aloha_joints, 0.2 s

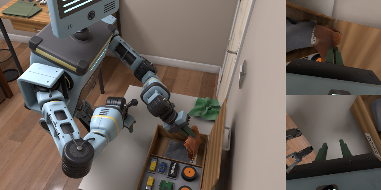R joints 109 49 -103 141 69 -68 25, 321 -130 116, 8 24 -97, 94 -34 0, 40. L joints 85 -15 -65 65 6 -84 156, 626 -133 171, 75 0 -66, 66 1 75, 5. Torso joints 437. Base. Camera 642 -878 1096, -22 69 -69, 96 29 -2
[1.480, -0.259, -1.135, 1.133, 0.106, -1.461, 2.714, 0.04, 1.898, 0.859, -1.798, 2.465, 1.210, -1.194, 0.429, 0.36, 0.437, 0.000, 0.000, 0.000]

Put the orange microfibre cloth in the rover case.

[1.458, -0.262, -1.145, 1.116, 0.088, -1.436, 2.724, 0.06, 1.898, 0.859, -1.798, 2.465, 1.210, -1.194, 0.429, 0.36, 0.437, 0.000, 0.000, 0.000]
